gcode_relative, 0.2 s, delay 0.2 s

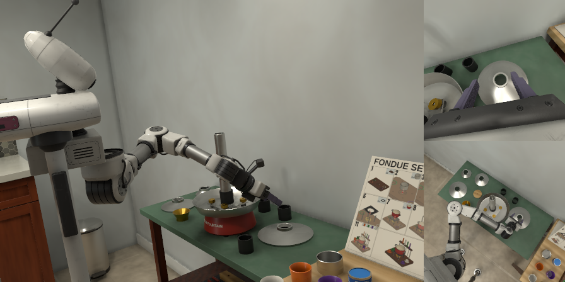R 786 -29 144, 74 12 -66, 16 -99 0, 70. Base. Camera 124 -1309 652, 34 92 -19, 93 -36 -11

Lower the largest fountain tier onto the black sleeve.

G91 G1 X7.8 Y-5.6 Z-24.4 A0.6 B-1.4 C8.4 S70.2
